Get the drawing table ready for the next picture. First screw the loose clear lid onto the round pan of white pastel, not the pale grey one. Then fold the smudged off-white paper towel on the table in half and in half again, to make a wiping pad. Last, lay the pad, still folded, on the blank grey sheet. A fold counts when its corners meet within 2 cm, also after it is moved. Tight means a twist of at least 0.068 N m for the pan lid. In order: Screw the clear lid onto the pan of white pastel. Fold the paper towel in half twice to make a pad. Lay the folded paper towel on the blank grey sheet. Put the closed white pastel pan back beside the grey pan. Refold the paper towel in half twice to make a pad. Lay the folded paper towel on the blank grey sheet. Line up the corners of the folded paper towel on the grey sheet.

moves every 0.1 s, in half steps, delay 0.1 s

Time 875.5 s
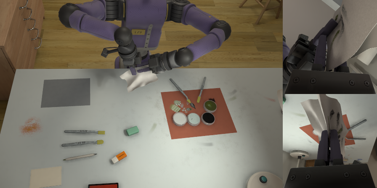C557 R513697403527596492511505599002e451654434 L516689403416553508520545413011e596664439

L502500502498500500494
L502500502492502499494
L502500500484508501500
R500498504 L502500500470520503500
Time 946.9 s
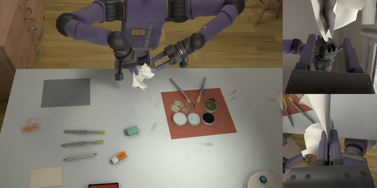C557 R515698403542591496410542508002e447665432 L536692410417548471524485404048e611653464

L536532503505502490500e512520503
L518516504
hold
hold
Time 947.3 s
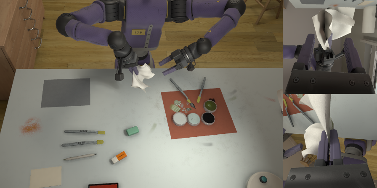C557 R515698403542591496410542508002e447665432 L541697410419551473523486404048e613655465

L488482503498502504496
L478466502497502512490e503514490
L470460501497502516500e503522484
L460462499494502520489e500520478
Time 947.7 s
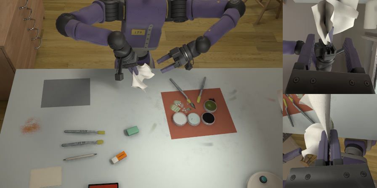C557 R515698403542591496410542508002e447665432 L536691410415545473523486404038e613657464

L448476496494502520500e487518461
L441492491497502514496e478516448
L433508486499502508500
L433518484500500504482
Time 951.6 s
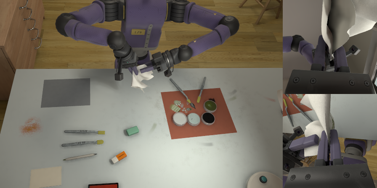C557 R514698403542591496410542508002e447665432 L519696407408528474523485404013e608669449

L504502502
L500500504
L500500504500500500511
L500500502
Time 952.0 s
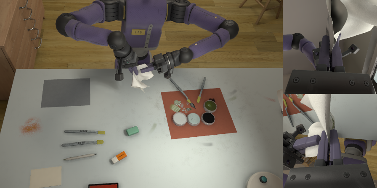C557 R515698403542591496410542508002e447665432 L519696407407527474523485404002e609671449

hold
hold
L500500504500502502500
L502504504497504514500
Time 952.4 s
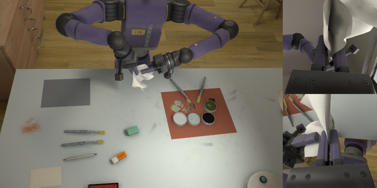C557 R514698403542591496410542508002e447665432 L519696407407526475522486404013e609671449

L504508502494504524487
L506506501497502516500
L504502502497500506500
hold
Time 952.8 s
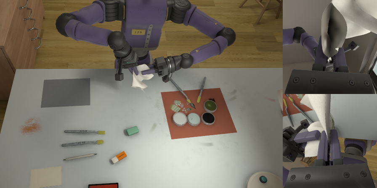C557 R515698403542591496410542508002e447665432 L520698407404515476522485404002e611682450

L500500502500498500511
hold
hold
L500500502
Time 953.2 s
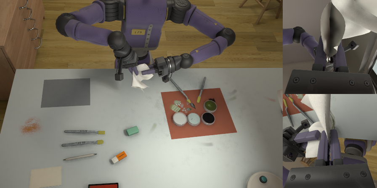C557 R515698403542591496410542508002e447665432 L520698407404515475523485404013e611683451

L500500502500502502500
L502506502497502510500
L506510503497502516500
L506508503497502512500
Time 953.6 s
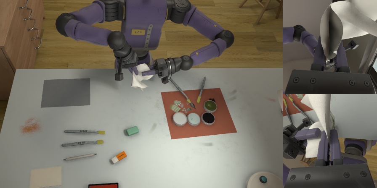C557 R514698403542591496410542508002e447665432 L520699407403508476522486404013e611689452

hold
hold
L498498502500500500494
L498498502500500500494
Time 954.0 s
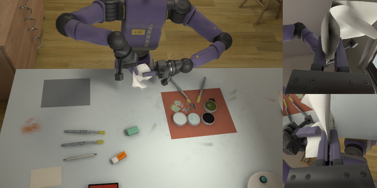C557 R515698403542591496410542508002e447665432 L521700406403506477522485404011e611690452

L500500502500500500495
hold
hold
hold
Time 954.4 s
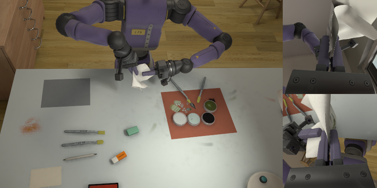C557 R515698403542591496410542508002e447665432 L521700406403506477522486404003e611691452

hold
L500498502
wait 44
L500498502500500500510
hold
L500500502
hold
hold
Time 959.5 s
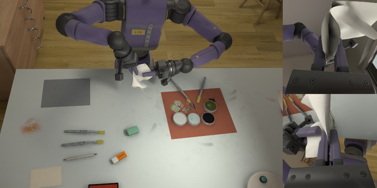C557 R515698403542591496410542508002e447665432 L521700406403506477522486404013e611691452

L504506504497500506500
L510512503497502514494
L510508503497502510494
L504504502500500504494
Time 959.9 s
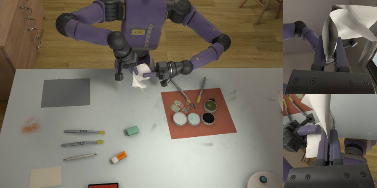C557 R515698403542591496410542508002e447665432 L522702406403500477522486404013e611696454

hold
L498498502500500500495
L500498502
hold
hold
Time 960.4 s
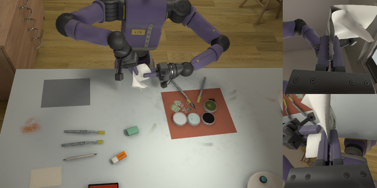C557 R515698403542591496410542508002e447665432 L522702406403499477523486404004e611696454

hold
hold
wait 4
L500500502500500500511
hold
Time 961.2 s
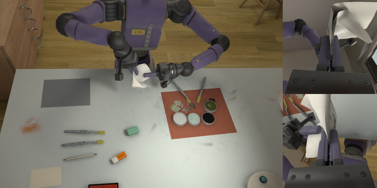C557 R515698403542591496410542508002e447665432 L522702406403499478522486404006e611696454

hold
L500500504
L502506504501498488500
L504518502507496470500
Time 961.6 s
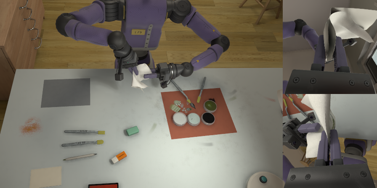C557 R515698403542591496410542508002e447665432 L523703407403503477522486404013e611694454

L506520501507496470494
L506510499504496482494
L502502500501498492509
L502500504500500498500
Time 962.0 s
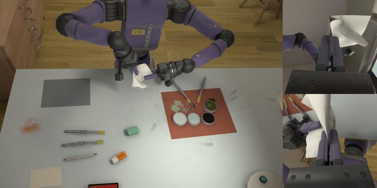C557 R515698403542591496410542508002e447665432 L524706406405518475523485404004e612686453

L515494507503500492530
L539486511506498478500
L559478513507496468519
L569472514507494464500
